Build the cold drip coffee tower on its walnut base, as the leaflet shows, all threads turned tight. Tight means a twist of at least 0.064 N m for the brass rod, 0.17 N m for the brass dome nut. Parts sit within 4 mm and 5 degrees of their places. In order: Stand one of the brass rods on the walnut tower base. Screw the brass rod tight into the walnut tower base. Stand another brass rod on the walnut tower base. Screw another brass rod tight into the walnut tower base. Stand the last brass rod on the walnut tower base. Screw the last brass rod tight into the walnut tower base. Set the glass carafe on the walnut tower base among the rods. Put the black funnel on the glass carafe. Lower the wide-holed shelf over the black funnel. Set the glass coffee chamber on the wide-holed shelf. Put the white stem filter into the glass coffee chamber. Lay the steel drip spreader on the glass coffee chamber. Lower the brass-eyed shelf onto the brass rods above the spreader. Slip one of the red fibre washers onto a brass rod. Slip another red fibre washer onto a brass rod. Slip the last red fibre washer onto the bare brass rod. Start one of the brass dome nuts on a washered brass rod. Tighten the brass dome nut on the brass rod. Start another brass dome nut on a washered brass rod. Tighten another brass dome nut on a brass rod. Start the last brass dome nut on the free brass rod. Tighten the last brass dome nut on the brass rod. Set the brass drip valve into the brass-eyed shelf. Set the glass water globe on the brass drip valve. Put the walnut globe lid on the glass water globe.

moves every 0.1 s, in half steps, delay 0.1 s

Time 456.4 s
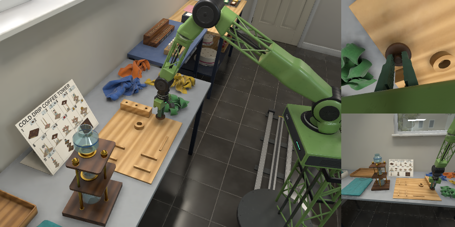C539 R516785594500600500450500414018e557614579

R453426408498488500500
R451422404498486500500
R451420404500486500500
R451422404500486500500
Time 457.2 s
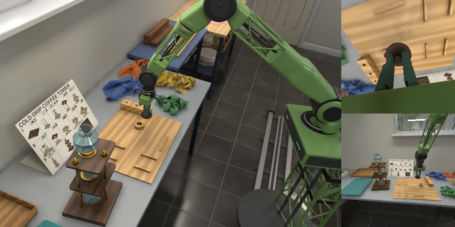C539 R495752554500600500468500405018e560593545

R451422404498486500500
R451422404500486500500
R449422404500486500500
R449422404500486500500
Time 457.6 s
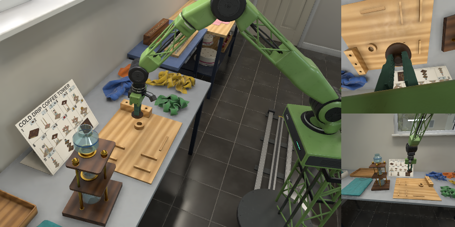C539 R486737536500600500477500403018e564587530

R451422404500486500500
R451424404498486500500
R451424404498486500500
R451422404500486500500
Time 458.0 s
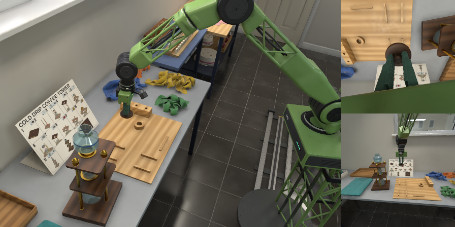C539 R474717512501600500489500401018e566584517

R451422404500486502500
R449422404500486502500
R449424406500486500500
R451424404500486500500
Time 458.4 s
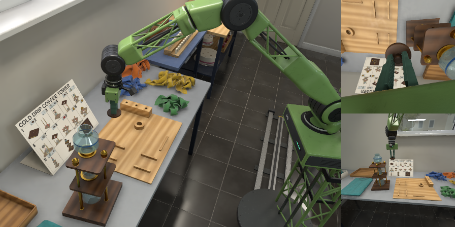C539 R463700491500600500500500400018e566585505

R451424404498486500500
R451424404498486500500
R451436406500486500500
R454452412500488502500
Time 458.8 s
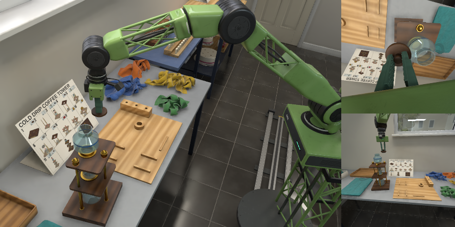C539 R452683470501600500510500401018e562593494

R465492435500492502500
R477530460500494500500
R487548481
R496542494
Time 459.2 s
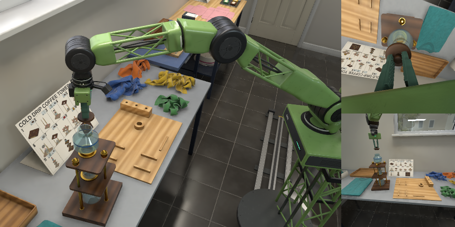C539 R445678456500600500517500401018e556606485

R500524502
R500510502
hold
hold
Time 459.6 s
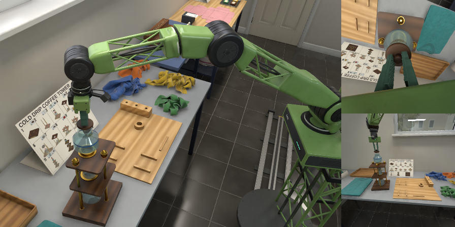C539 R444686454500600500518500402018e555608485

R498510500502500500500
R496520500504500500500
R496524500
R500518500
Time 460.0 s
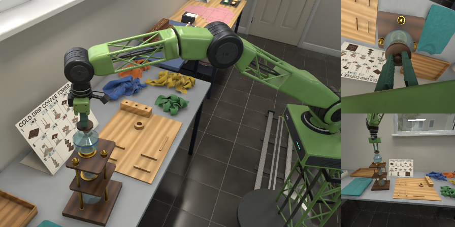C539 R444688454500600502518502402018e555610484

R502512502
R500506500
hold
R500502500
